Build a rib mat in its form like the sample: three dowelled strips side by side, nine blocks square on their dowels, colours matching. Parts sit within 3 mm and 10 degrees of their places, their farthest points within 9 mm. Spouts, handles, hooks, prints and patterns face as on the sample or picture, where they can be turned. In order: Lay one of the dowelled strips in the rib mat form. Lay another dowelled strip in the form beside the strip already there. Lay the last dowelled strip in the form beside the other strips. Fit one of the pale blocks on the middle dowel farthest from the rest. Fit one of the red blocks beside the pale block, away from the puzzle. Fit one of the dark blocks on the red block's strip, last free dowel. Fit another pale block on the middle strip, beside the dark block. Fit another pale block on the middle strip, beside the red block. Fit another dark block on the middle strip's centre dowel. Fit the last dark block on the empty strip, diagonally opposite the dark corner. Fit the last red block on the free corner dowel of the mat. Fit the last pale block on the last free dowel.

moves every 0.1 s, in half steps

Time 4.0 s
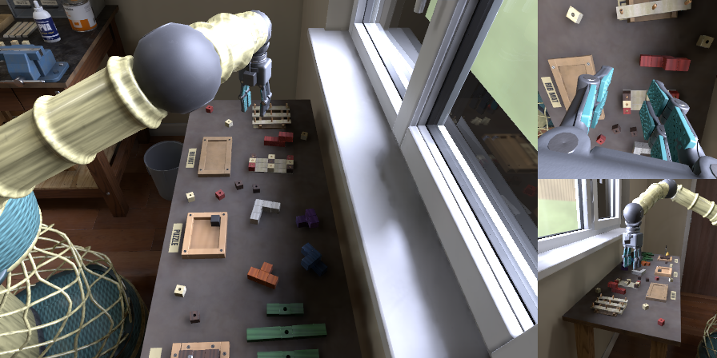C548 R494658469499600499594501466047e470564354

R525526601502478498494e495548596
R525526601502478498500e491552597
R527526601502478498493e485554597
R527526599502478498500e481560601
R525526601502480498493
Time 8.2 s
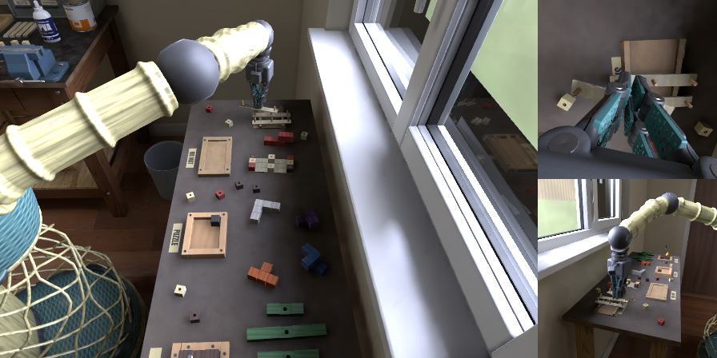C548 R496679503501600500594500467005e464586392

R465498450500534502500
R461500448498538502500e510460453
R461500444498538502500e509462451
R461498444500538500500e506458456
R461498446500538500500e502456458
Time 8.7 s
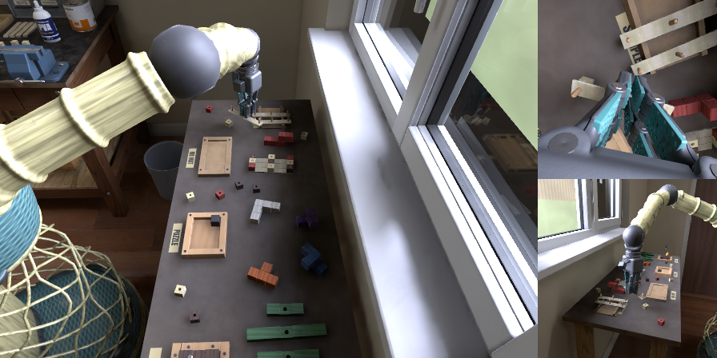C548 R485679488501600501578500437005e466574379

R461498446498538502500e498458462
R461500446498538502500e496460464
R461500444498538502500
R461498444500538502500
R461498446500538502500
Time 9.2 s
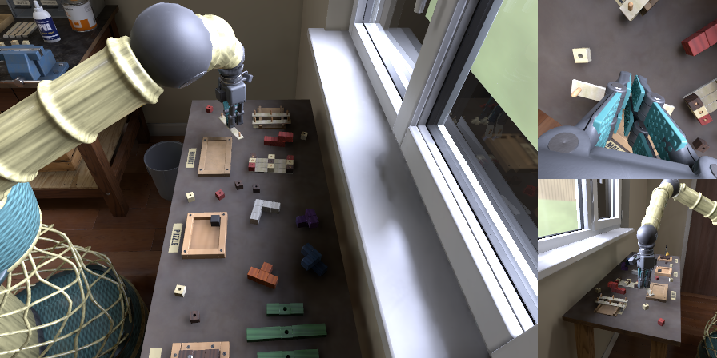C548 R475679474500600500550500414005e465562369

R461502446498536500500e490462468
R461502446498536500500
R461506444500538502500
R463506446500538502500
R467514452498532500500e487472485
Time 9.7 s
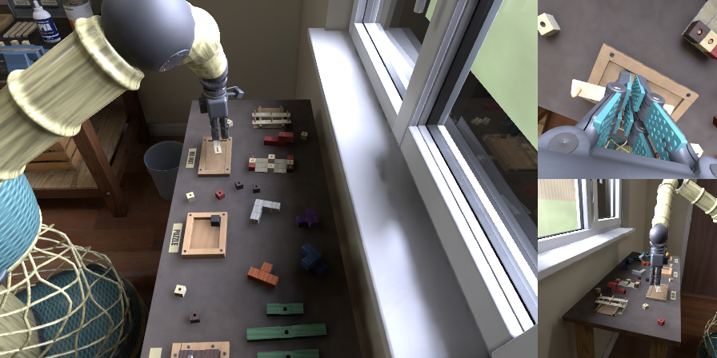C548 R464680459500600501517501401005e461551361

R472522461498528500500e492484492
R481522473498520500500
R487518483500510502500
R494508494500504502500
R498504498
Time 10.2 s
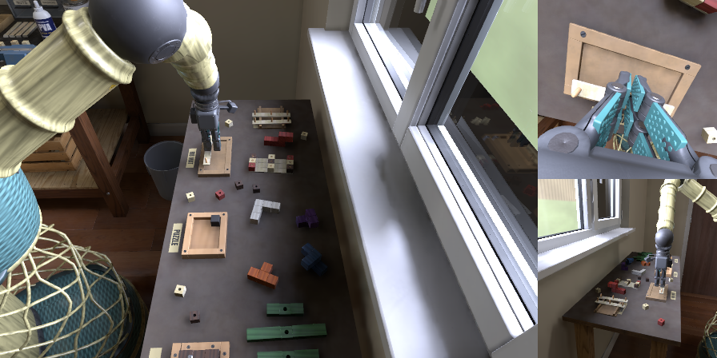C548 R460684452500600500501500400005e460549360

hold
hold
R504512500
R506526502
R504526502
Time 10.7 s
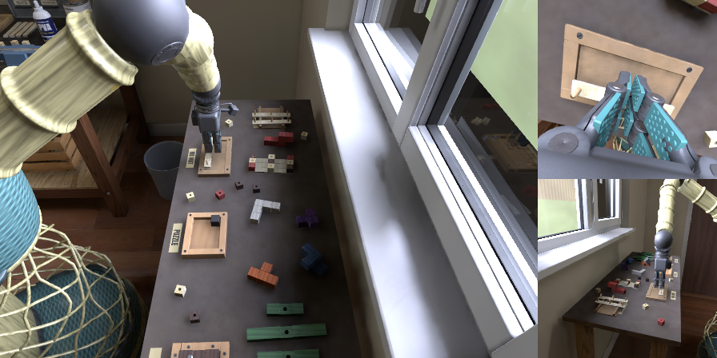C548 R460687452499600500501500400005e460550361

R500516500
R498508500
R496504500
R496502500
R496502500
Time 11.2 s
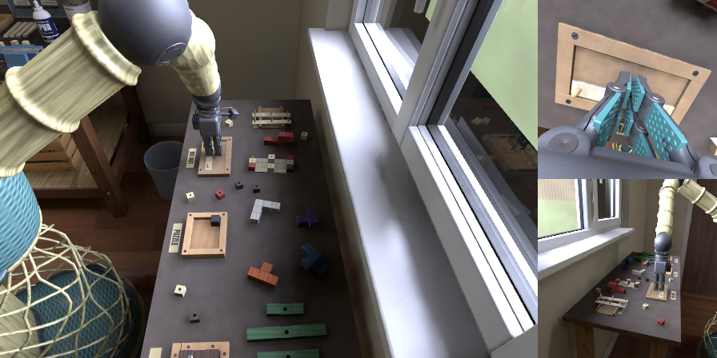C548 R460690452500600500501500400005e460551363

hold
hold
R500500500500500500510
hold
hold
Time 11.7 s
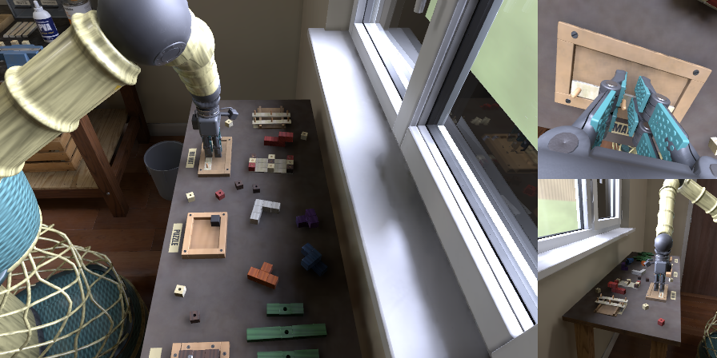C548 R460690452500600500501500400016e460551363

hold
R498498500
R498486500e502496492
R500472504e499490486
R511458513500490500500e499492484
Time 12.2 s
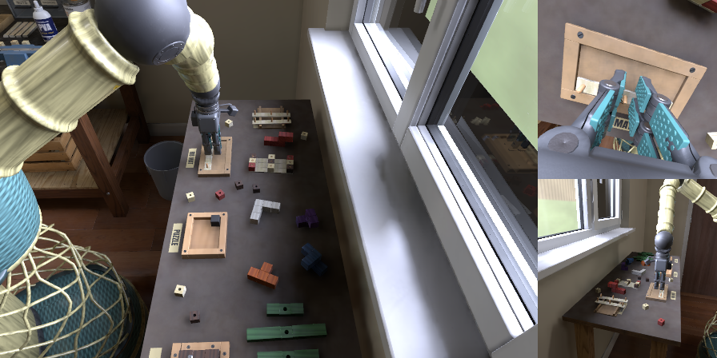C548 R460686452500600500502500400016e460550362

R521454523500480500500e503500486
R528464533500474500500e510512495
R532480536500470500500e514524505
R532490540500470498500e515530511
R532494538500470498500
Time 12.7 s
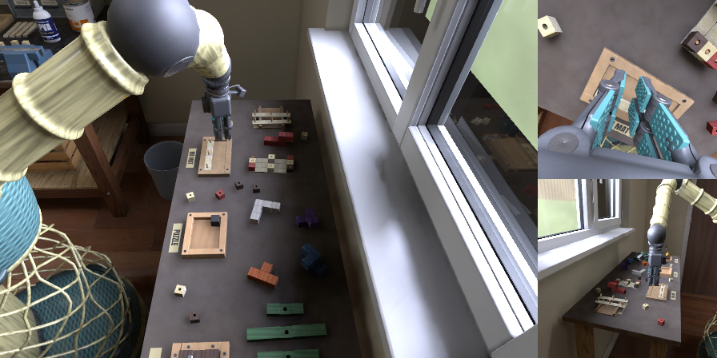C548 R468679462500600500528500404016e463554361

R532496538500470500500
R532498538500470500503
R534498542502466500500
R536500546502464498500e513540521
R539500548502464498500
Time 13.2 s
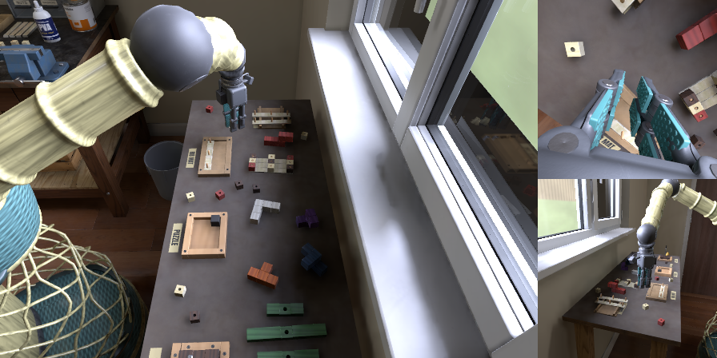C548 R478679473500600500556500417019e466563367

R538500546500464500500
R536498546500462500500
R536500546500462498500
R538500546502464498500e506542530
R538500546502464498500e506544530
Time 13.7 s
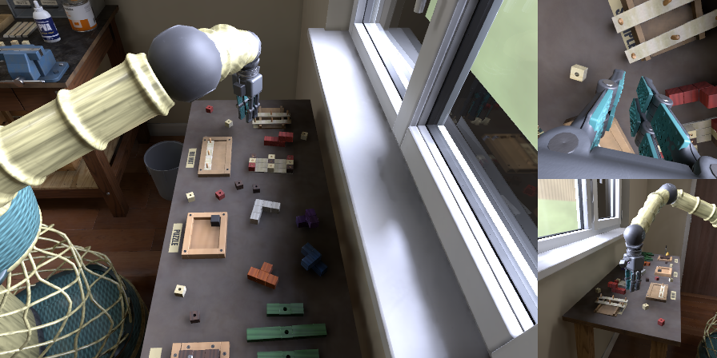C548 R488678486500600500581500442019e468574375

R538500546502462500500
R536500546500462500503
R536500546500464498500
R538502546502464498500
R538502546502464498500e490542545
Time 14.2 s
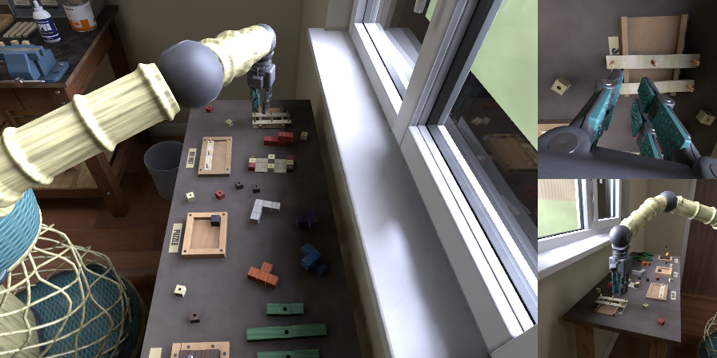C548 R499679498499600500596501473022e466585386

R538502544502464498500e490546545
R532506540500466498500
R528508537500472498500
R521508525500480498500
R513506515502488498500
